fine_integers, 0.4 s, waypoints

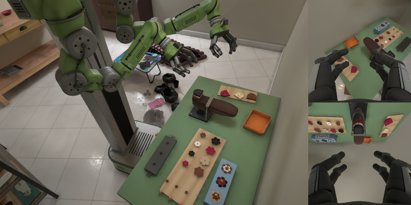R 444 54 1109, 75 -14 -64, 18 98 0, 70, tips 18 -43 147, 18 43 146, -18 43 146, -18 -43 146. L 591 212 1114, 47 -61 -65, -79 -61 0, 55, tips 18 36 146, 18 -35 146, -18 -35 146, -18 35 146. Base. Camera 621 -666 1669, -34 60 -73, 92 37 -12
44400,5382,110908,2020,22605,-986,6966,1843,-4303,14680,1842,4262,14641,-1842,4263,14641,-1842,-4258,14642,59125,21179,111411,22914,-11293,10648,5511,1842,3573,14648,1842,-3538,14631,-1842,-3538,14631,-1842,3543,14631,0,0,0

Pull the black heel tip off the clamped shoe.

44368,5376,102504,2024,22603,-969,7006,1843,-4300,14638,1842,4217,14641,-1842,4217,14641,-1842,-4215,14641,59110,21142,103098,22911,-11306,10656,5517,1842,3563,14649,1842,-3606,14620,-1842,-3605,14620,-1842,3606,14621,10,13,-2
